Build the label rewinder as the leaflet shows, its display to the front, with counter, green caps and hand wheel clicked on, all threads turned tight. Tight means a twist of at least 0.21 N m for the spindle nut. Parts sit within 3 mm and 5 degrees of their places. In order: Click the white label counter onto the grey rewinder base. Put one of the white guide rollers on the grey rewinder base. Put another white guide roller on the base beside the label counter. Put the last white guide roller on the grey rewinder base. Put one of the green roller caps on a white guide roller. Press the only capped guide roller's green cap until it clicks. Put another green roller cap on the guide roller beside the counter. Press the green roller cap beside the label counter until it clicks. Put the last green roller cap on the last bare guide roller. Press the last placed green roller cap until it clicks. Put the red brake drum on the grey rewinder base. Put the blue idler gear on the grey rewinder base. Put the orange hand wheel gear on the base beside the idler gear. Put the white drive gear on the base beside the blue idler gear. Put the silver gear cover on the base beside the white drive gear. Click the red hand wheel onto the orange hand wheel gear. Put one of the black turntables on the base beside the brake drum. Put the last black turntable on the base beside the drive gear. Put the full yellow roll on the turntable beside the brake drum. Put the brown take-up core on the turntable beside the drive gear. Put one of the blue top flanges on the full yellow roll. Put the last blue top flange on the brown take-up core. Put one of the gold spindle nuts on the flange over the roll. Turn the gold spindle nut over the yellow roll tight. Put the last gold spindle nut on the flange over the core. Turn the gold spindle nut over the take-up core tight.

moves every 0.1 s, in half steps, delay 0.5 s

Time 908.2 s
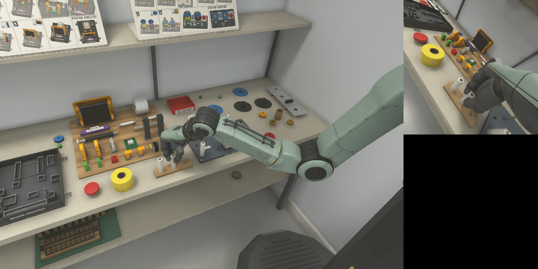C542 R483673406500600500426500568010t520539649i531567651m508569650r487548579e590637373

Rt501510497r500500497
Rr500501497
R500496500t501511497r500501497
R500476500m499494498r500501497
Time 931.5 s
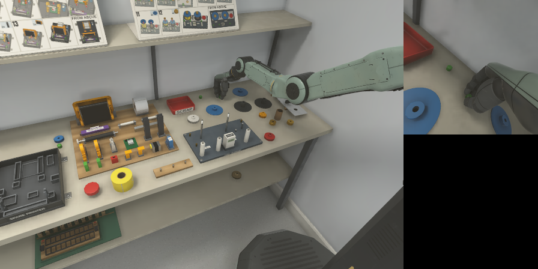C542 R537685533500600501450499586007t519542649i531566650m508569650r487549575e593611433

R495462463
R491466444
R489472431r500501498
R487476419
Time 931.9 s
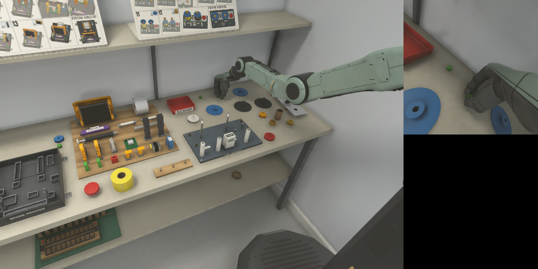C542 R537685532500600500450500586006t519542649i531566650m508568649r487550571e594612432

R483478407
R483476402
R483476399
R483476399
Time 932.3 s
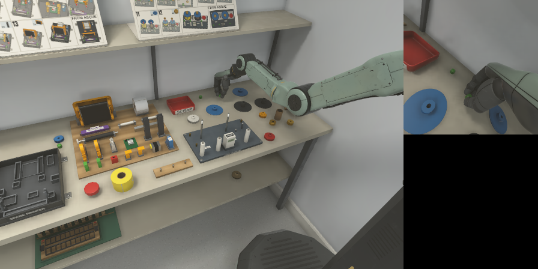C542 R536677523500600501450499586006t519542649i530566650m508568650r487551568e596622421

R483478399
R482478400
R482478400
R483476399
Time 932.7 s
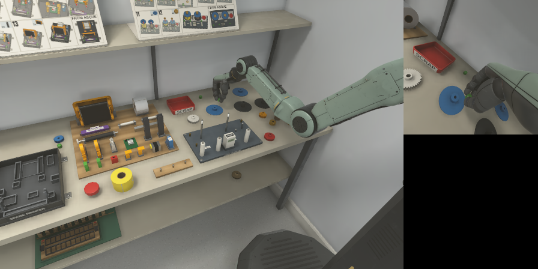C542 R533673506500600502450498587006t519542649i530566650m508568650r487551567e598629410

R481476398496498499500
R480478399
R479480401
R474484399
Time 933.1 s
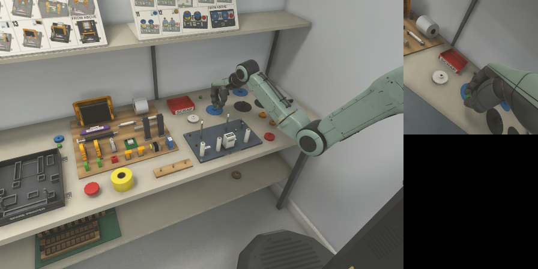C542 R529667481499600502450498587006t519542649i530566650m508568650r487551567e602637393

R470486401
R466488403
R462494407
R461498417
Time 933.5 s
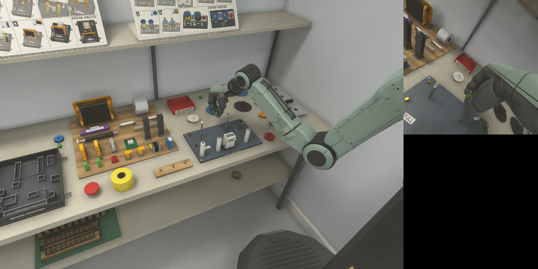C542 R525662462500600501449499586006t519542649i530566650m508568650r487551567e604639385

R465502431
R475510450
R484514467
R494514486
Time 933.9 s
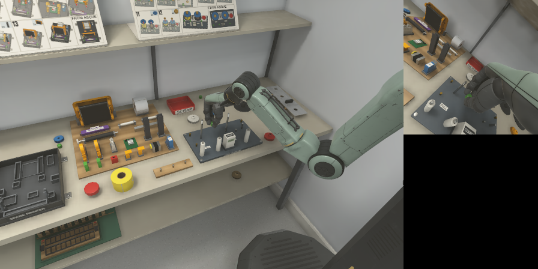C542 R519659440500600501449499586006t519542649i530566650m508568650r487551567e605641378

R497512497
hold
hold
hold
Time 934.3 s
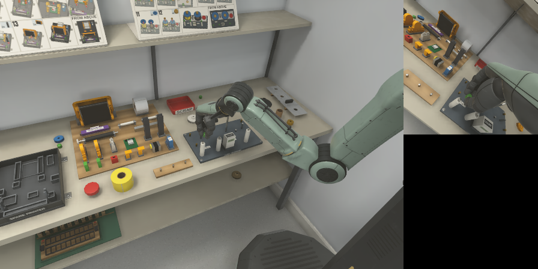C542 R511660424500600500449500586006t519542649i530566650m508568650r487551567e603641374

hold
hold
R500502500
R497504500
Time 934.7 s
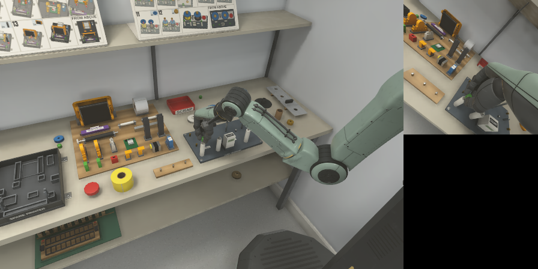C542 R511662423500600500449500586006t519542649i530566650m508568650r487551567e603641373

R497508500
R499512499
R500514500
R500512500
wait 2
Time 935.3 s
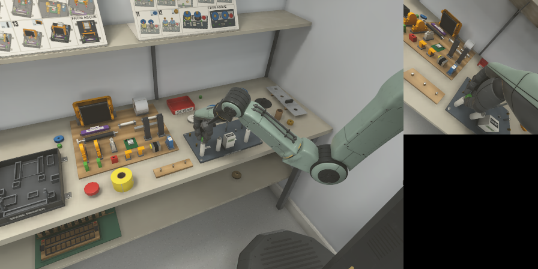C542 R510663423500600500449500586006t519542649i530566650m508568650r487551567e603641373

Rt501513496i499493497m500494497
Rt500504499i500498499m500498499
Rt500499500i500501500m500501500
hold
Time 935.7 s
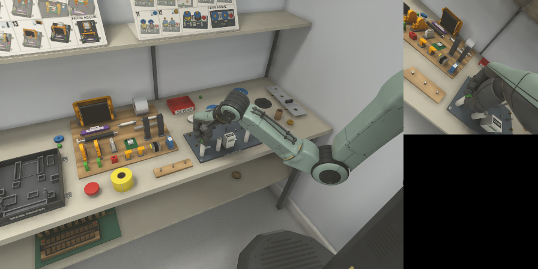C542 R510665423500600500449500586006t519542649i530566650m508568650r487551567e604641373

Ri499501500m500501500
Rt500499500i499501500m500501500
Rt500497500i500503500m500503500
Rt501494500i500509500m500507500r500499504
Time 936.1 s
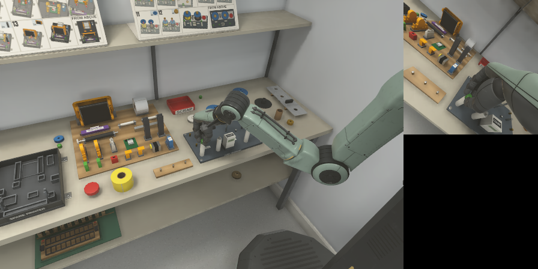C542 R510665423500600500449500586009t519540649i531567650m508569650r487551567e604641373

Rt501496499i500510499m500507500r500498506
Rt501499499i500505499m500503500r500499506
Rt500501500i500501500r500499507
Rr500499506
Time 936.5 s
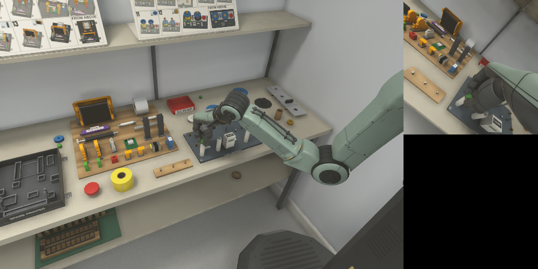C542 R510665423500600500449500586012t519539649i530569650m508571650r487551567e604641373

Rm500499500r500499505
Rt500501500
hold
R500498500
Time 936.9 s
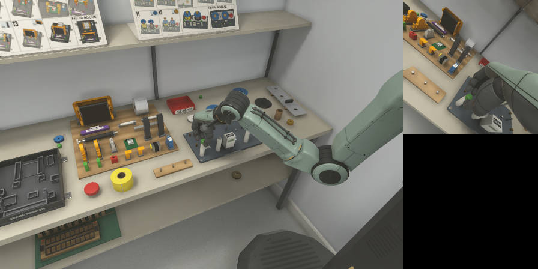C542 R510665423500600500449500586022t520536648i530576650m508577650r487550574e604641373

R500490500
R500480503
R496476507
R494480513
R490490520
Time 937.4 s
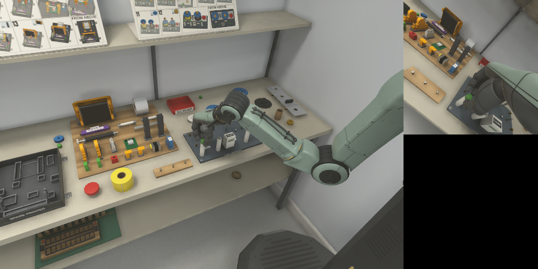C542 R510665423500600500449500586021t519536649i530576650m508576650r487549579e604641373

R489500525
R491510516
R497520506
R501528499
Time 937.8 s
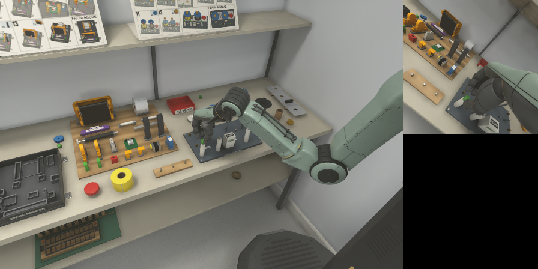C542 R510661424500600500449500586021t519536649i530576650m508576650r487549579e602640374

R503542500
R501548501
R501554501
hold
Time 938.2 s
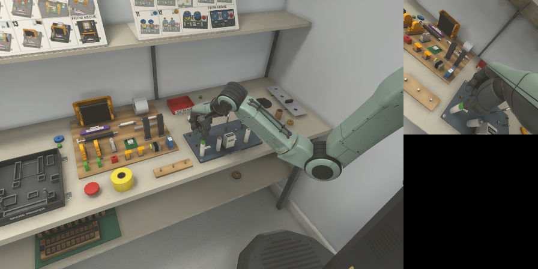C542 R508661428500600500449500586021t520536649i530576650m508576650r487549579e600640376

hold
hold
R503528503t502500502
R506504503
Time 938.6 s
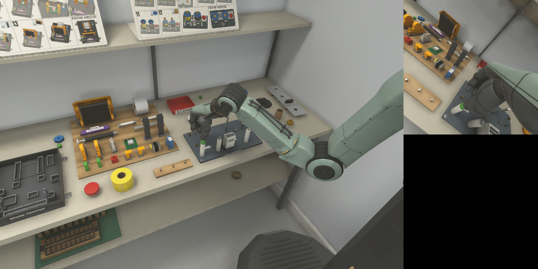C542 R508662428499600499449500586020t519537648i530576650m508576650r487549579e600640376

R512488505506502500500t501498502
R526476507504506501500t501498501m500501500
R557474514503510503500t500499499
R586484523501514501500t499500499
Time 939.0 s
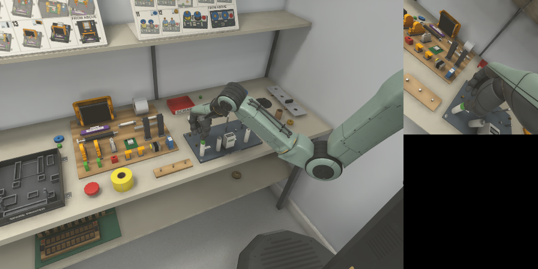C542 R508662427500600498449502586019t519538648i530576650m508576650r487549579e599640376

R598490531501518499500t499500499
R601492531501520499500
R604494531500520500500
R605494529499520499500
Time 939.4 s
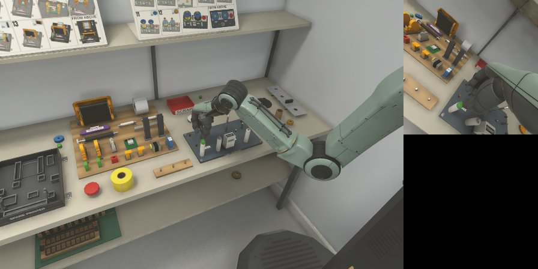C542 R512658429500600499452501588022t521536650i530576650m508576650r487549579e603641376

R606494528500520497500
R606496528501520499500
R606498528501520499500
R605498527500520497500
